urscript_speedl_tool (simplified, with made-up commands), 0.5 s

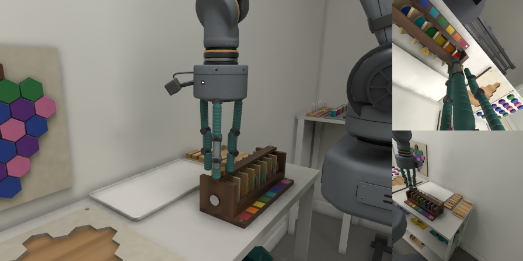R 45 197 521, 0 100 0, 75 0 -66, 36. Base. Camera 308, 0 23 97, 100 0 0

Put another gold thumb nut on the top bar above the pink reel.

speedl(in_tool([0.113, -0.082, -0.074, 0.01, 0.00, -0.03]), a=5)
rq_move(183)
set_base([0.000, 0.000, 0.000])
